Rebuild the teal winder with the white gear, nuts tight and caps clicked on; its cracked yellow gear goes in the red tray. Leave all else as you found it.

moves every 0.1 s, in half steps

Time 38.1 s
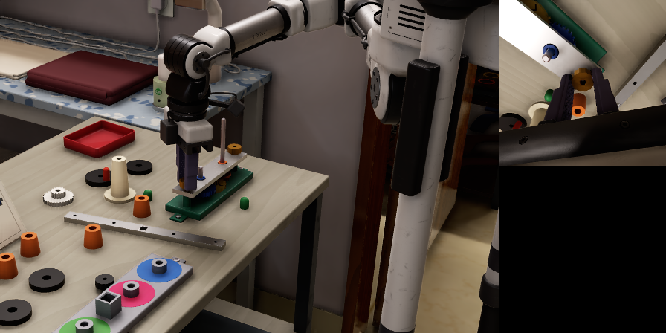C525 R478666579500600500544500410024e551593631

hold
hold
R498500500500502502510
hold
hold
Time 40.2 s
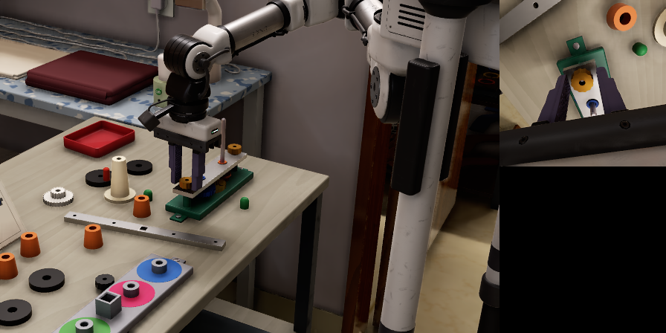C525 R478666579500600500423500563034e550589630

R500500500500616500500
R500500500500616500500
R502500500498616500500e500498498
R500500500498616500500
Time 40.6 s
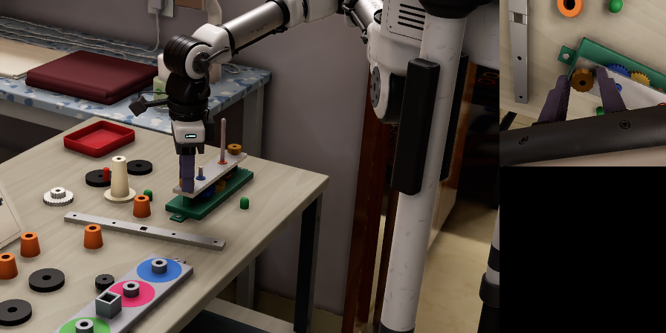C525 R478666579500600500495500600034e550587630

R500500500498616500500
R500500500500616498500
R500500500500616498500
R500500500500616500500
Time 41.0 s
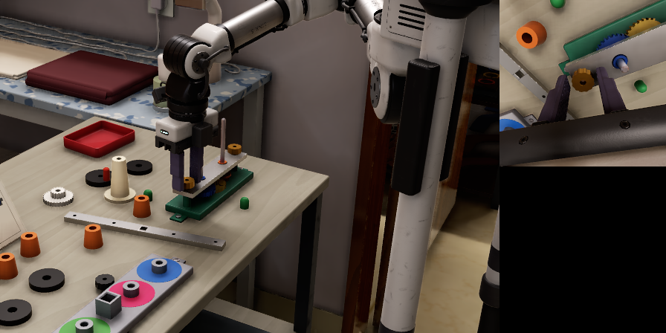C525 R478666579500600500571500571034e550585629

R500500500500614500500
R500500500500614500500
R500500500498616500500
R500500500498592500500
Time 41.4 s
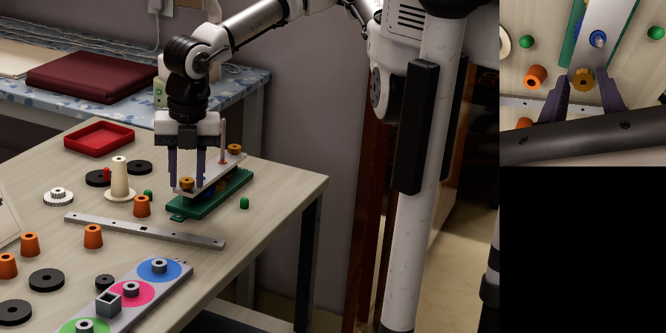C525 R477666579500600500600500506034e549582629

R500500500500548500500
hold
hold
R500500500500498500466
